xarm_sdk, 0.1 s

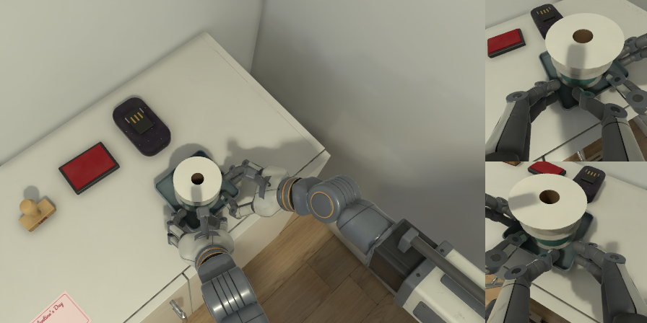R 655 -121 42, 65 26 -71, 48 -87 13, 20, tips 0 -19 146, 12 17 147, -12 20 147. L 656 -25 42, 66 -26 -71, -48 -87 -12, 19, tips 0 18 145, 12 -17 146, -12 -20 147. Camera 463 124 905, 23 -32 -92, -67 -74 9
right.set_servo_cartesian([655.1, -120.6, 41.7, 170.0, -43.6, 36.1])
right.set_gripper_position(136)
right.move_thumb(0.0, -18.8, 145.5)
right.move_index(11.5, 17.1, 146.9)
right.move_middle(-11.5, 20.0, 147.4)
left.set_servo_cartesian([655.9, -25.4, 41.6, -170.1, -44.0, -35.8])
left.set_gripper_position(128)
left.move_thumb(0.0, 17.7, 145.3)
left.move_index(11.5, -16.8, 146.3)
left.move_middle(-11.5, -20.0, 147.3)

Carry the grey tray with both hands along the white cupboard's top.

right.set_servo_cartesian([655.8, -119.7, 45.3, 170.2, -43.8, 36.2])
right.set_gripper_position(35)
right.move_thumb(0.0, -20.7, 146.2)
right.move_index(11.5, 16.9, 146.1)
right.move_middle(-11.5, 4.8, 142.4)
left.set_servo_cartesian([657.2, -32.6, 45.3, -170.4, -44.2, -35.8])
left.set_gripper_position(28)
left.move_thumb(0.0, 18.0, 145.4)
left.move_index(11.5, -17.1, 146.4)
left.move_middle(-11.5, -0.8, 140.7)
